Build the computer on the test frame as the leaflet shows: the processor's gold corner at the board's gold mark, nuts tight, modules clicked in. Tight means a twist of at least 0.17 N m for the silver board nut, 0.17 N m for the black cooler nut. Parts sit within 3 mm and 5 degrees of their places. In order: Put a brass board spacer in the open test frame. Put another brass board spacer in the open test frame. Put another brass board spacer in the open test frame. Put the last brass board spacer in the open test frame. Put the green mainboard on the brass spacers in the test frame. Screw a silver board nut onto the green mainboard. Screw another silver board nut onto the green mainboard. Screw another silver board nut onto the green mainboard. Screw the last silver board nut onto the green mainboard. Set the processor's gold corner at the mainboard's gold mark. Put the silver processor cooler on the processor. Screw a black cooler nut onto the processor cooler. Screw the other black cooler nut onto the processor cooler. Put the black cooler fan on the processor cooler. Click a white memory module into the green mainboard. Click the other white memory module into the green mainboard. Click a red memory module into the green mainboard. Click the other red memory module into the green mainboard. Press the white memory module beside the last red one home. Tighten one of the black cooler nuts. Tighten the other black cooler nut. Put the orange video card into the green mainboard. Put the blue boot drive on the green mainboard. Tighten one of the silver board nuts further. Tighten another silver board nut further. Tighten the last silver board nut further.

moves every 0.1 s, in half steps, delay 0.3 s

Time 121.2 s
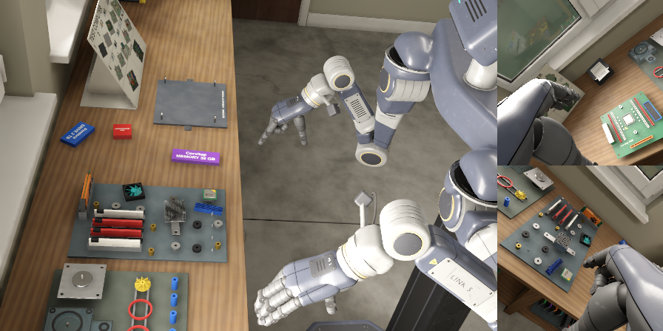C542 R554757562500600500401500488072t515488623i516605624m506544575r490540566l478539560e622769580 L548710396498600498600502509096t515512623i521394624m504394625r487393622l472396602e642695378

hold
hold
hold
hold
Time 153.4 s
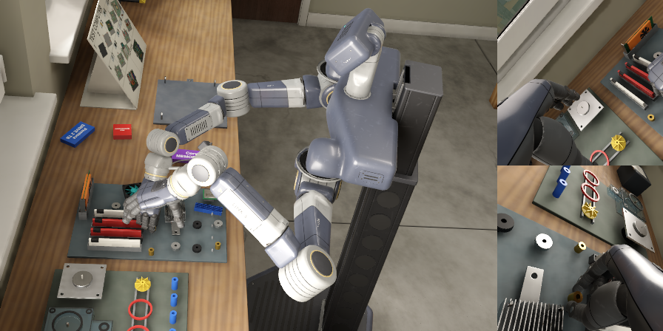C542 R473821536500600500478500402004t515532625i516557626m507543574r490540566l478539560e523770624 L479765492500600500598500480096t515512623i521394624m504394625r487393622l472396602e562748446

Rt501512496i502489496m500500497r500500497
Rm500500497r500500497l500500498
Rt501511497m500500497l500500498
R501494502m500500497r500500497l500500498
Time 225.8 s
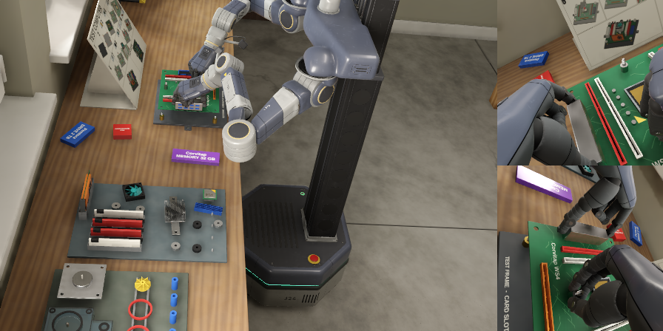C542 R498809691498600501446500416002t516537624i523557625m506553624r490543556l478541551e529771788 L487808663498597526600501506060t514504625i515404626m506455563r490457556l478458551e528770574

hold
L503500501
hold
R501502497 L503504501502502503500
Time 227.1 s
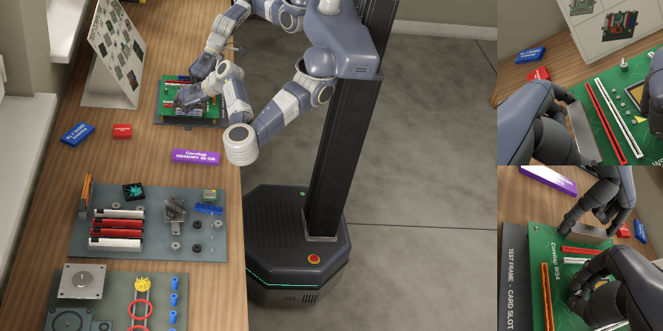C542 R497815691497600501447499415002t516538624i523557625m506553624r490543556l478541551e531774788 L487813663496596526600502506060t515505625i515404626m506455563r490457556l478458551e529773574

L504506502
R502502499
hold
hold
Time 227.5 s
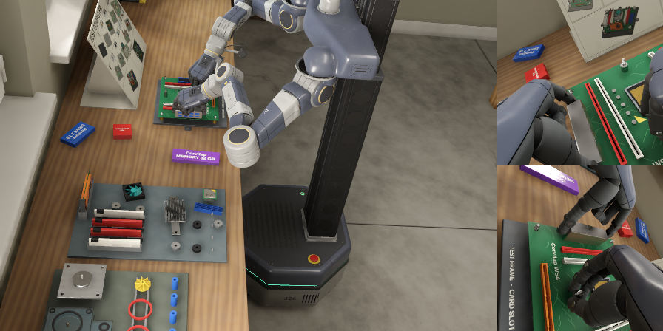C542 R497816691497600501447499416002t515537624i523556625m506553624r490543556l478541551e532774788 L488815663496596526600502506060t515505625i515404626m506455563r490457556l478458551e530774573

Rt500512496i499492497m500499499 L502502503t500489502i500514502
R502500499t500499500i500499500m500499500 Lt500499500i500500501
Rt500498500i500502500m500502500 L502500503t500501500i500499500
R502498499t500497500i499503500m500503500 L503500501t501502500i501498500
Rt500497500i500504500m500505500 L503500501t501503500i501499500
R502496499t500493499i500508500m500511500r500499502l500499502 L503498501t501504499i501494499m500501503r500501502l500501501
Rt500491499i500508500m500512500r500497503l500499504 Lt501504499i501494498m500501507r500503503l500502505
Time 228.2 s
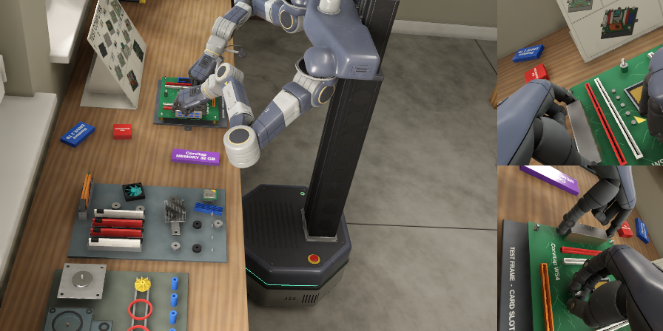C542 R497816691497600501446499416006t516534625i524558625m506553624r490543556l478541551e532775788 L488815663496596527600502506064t514507624i514401625m506455563r490457556l478458551e530774574

Rt500494500m500509501r500498506l500499503 Lt500503499i500495498m500502507r500502506l500501504
Rr500499504l501498503 Li500498499m500501507r500501504l501502504
Rr500500503l501498503 Li500497499m500500505r500500503l501501504
Rt500501500r500500502l501499503 Lr500500502l501501504
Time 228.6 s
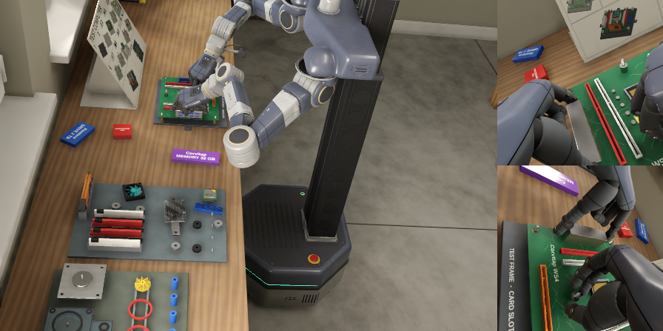C542 R497816690497600501447499415023t516527624i523566625m506565624r490540558l478540554e531774788 L488815663496596527600503506071t515512623i516396624m506456567r490459558l478460553e529774574

Rr500500502 Lr500500502
Rr500500502l501500502 L501500497i500499500m500500501r500500502
R502500499r500500502l500500502 Li500501500r500500502l500500501
Rr500500502 Lr500500502
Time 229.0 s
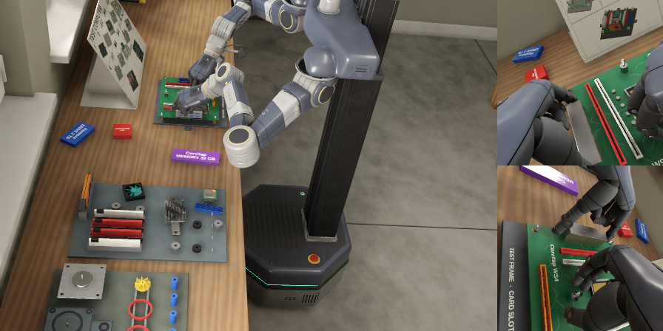C542 R497816690497600501447499415026t515526624i523567625m506567625r490540563l479539557e531774788 L488815663496596526600503506072t515513623i515394623m506456573r490460563l479461558e530774574

Rr500500502
hold
hold
hold
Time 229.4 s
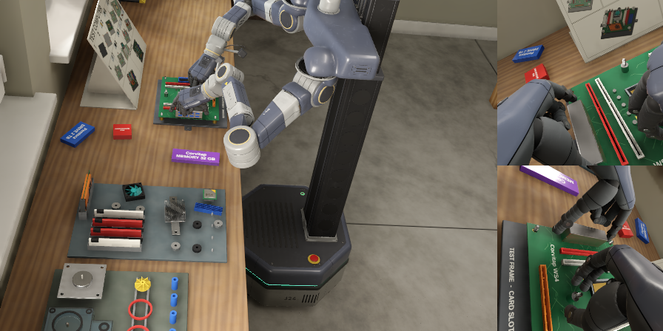C542 R497816690497600501447499415026t515526624i523567625m506567625r490540566l478539559e531774788 L488815663496596526600503506072t515513623i515394623m506457574r490460565l479461559e530774573

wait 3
R503472501t500496500i500505500m500505500 L502470499e493480500
R503444501500502500500 L502438499e486462500
R498424501500508500500m500504500 L503416498497500499500e479450504
R492416506499514498500 L504406495494500499500e477442506
R477418516499516498500 L504402488493500500500e482438505
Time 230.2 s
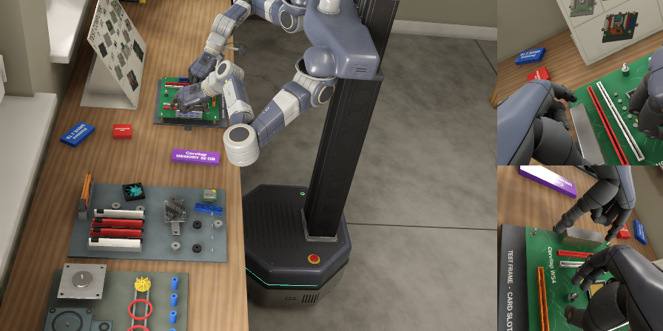C542 R497810690497600501446499416032t515524624i523571625m506571625r490540566l478539560e530771788 L487808663496596527600503506072t515513623i515394623m506457574r490460566l479461559e528770573

R459430525499518498500 L503402479493500500500e494440494
R440456536499518498500 L504406466494500499500e506446491
R430484542499516498500 L505412453494500499500
R439508538501516497500 L507422442494500499500
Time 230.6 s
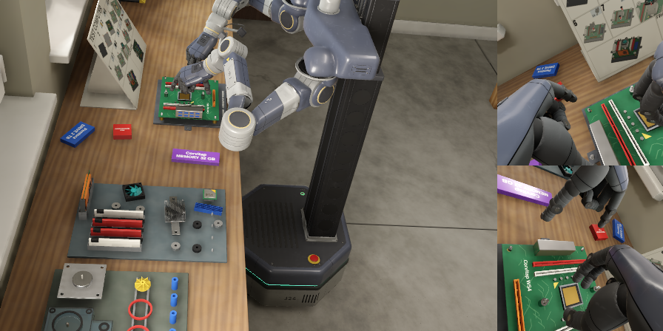C542 R492793694498600500436499423035t515522624i523572625m506572625r490540566l478539560e527761788 L488787660496597522600503506072t515513623i515394623m506457574r490460566l479461559e525757574

R454518528499514498500e507506503 L508432430492500498500
R477514513 L508446418492500498500
R495504503 L510458411494500499500
L511470406494500499500e566510455
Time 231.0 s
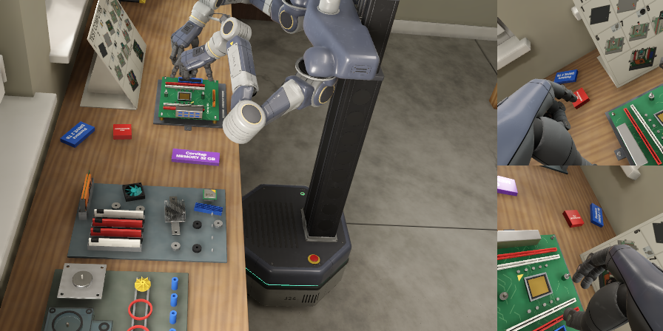C542 R478793702500600499427500431035t515522624i523572625m506572625r490540566l478539560e529762789 L489769647497599517600502506072t515513623i515394623m506457574r490460566l479461559e531749568

L508480403493500500500e569514459
L508488403492500498500e568520464
L509494402493500497500e568526469
R503500501 L511498401494500499500
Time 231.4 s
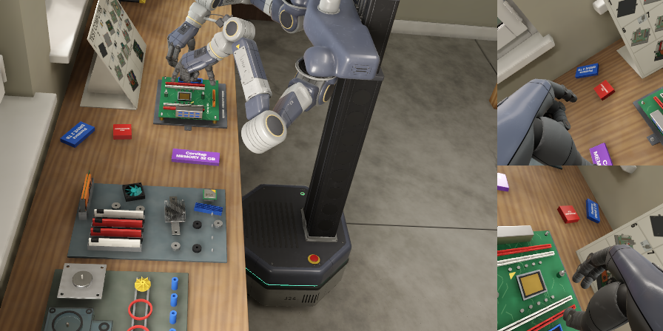C542 R477793702500600499427499432035t515522624i523572625m506572625r490540566l478539560e529762789 L491762626497599512600502506072t515513623i515394623m506457574r490460566l479461559e546750558

L511498401493500500500
L509498402492500498500
L508500403492500498500e553520489
L509500402493500500500e550516493
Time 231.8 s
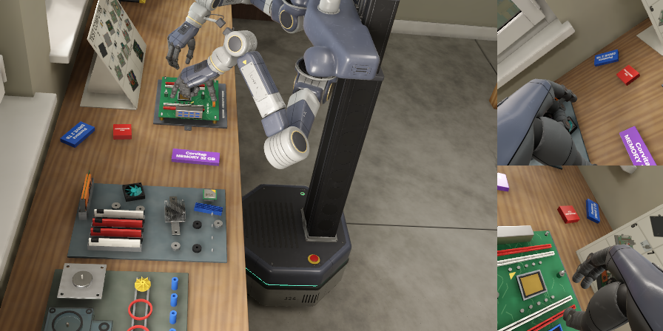C542 R478793702500600499427499432035t515522624i523572625m506572625r490540566l478539560e529762789 L493761604499600508600501505072t515513623i515394623m506457574r490460566l479461559e560757552

L509500405493500500500e543514495
L507510421493500500500e535516498
L507518442493498500500
L506514469
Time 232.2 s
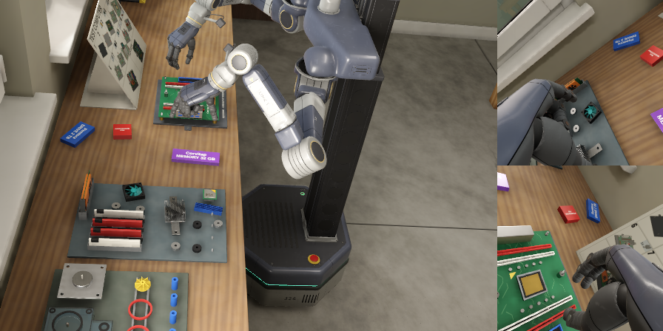C542 R478793702500600499427499432035t515522624i523572625m506572625r490540566l478539560e529762789 L494762581499600503600500505072t515513623i515394623m506457574r490460566l479461559e572761551

hold
L501498502
hold
hold
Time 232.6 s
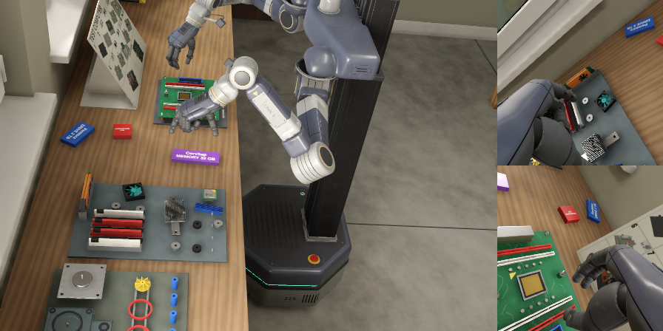C542 R478793702500600499427500432035t515522624i523572625m506572625r490540566l478539560e529762789 L495765573500600500600500506072t515513623i515394623m506457574r490460566l479461559e576764551

hold
hold
L502498503
hold
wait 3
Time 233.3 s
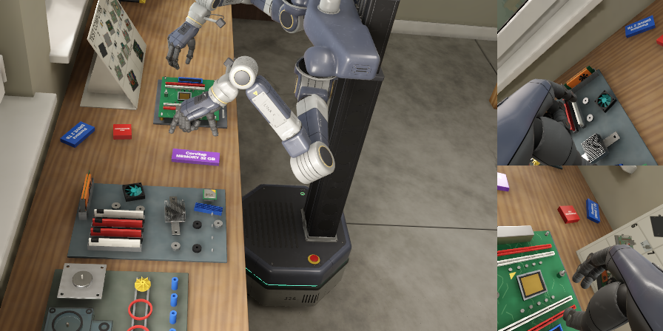C542 R478793702500600499427500432035t515522624i523572625m506572625r490540566l478539560e529762789 L495764573500600499600501506072t515513623i515394623m506457574r490460566l479461559e575764551

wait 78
Rt500497500i500503501m500498499
Rt499488502i498513503m499485490
Rt499476501i495525501m499473471
Rt500471499i495528498m500476459
Rt501477497i494520496m501487462
Ri496510497m501499479
Rm500499490
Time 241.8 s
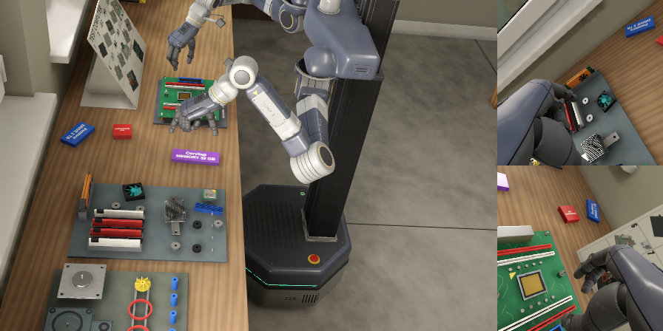C542 R478793702500600499427500432049t514506626i520591627m505550606r490540566l478539560e529762789 L495764573500600499600501506072t515513623i515394623m506457574r490460566l479461559e575764551

hold
Rm500499498
hold
hold
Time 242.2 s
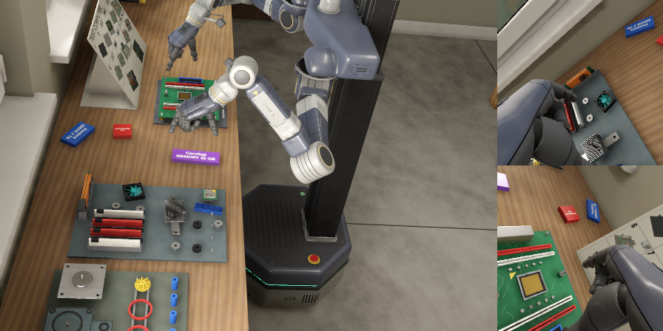C542 R478793702500600499427500432071t515489623i515606624m506544576r490540566l478539560e529762789 L495764573500600499600501506072t515513623i515394623m506457574r490460566l479461559e575764551

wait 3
R499478488t500507501i500487502
R494460470500502500500t500511501i500483502
R487470441t500515501i500484501
R483490417500502500500t499512500i499489500e436472440
R480498405500504500500t499512500i499489500
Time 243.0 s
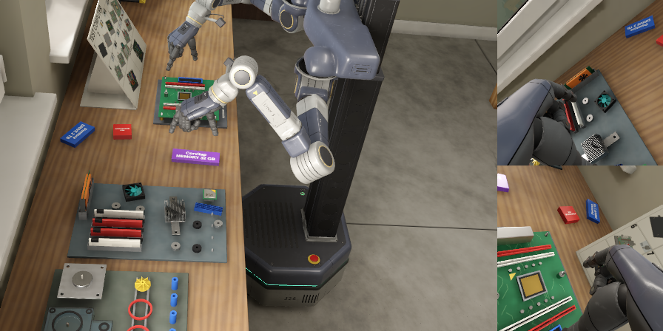C542 R477790700500600499427499432064t516492624i515599625m506543575r490540566l478539560e525759787 L495764573499600499600501506072t515513623i515394623m506457574r490460566l479461559e575764551

R479498404t500513500i500489500
R480500405500502500500t500513500i500489500
R481504407t500511500i500495500e452486414
R482518411499504503500t500509500i500494500e460490419
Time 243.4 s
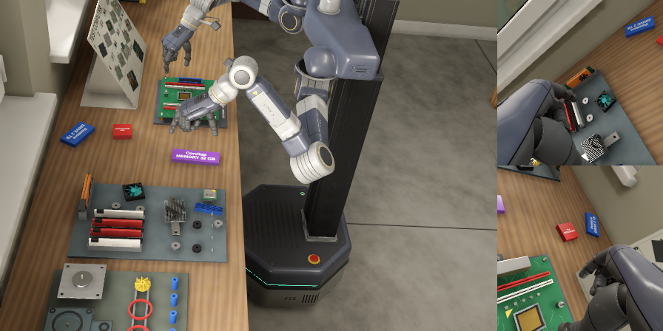C542 R473788681500600500426500433040t515508624i515582626m506543575r490540566l478539560e511754771 L495764573500600499600500506072t515513623i515394623m506457574r490460566l479461559e575764551

R482532418499504503500t500501499i500495499m500500499
R488548443498502501500t501508498i502486497m500500497r500501498l501501498
R496556472t500500499i500498500m500500499r500501500l501500500
R499536491t501509499i501492499m500500499r500500499l500500499
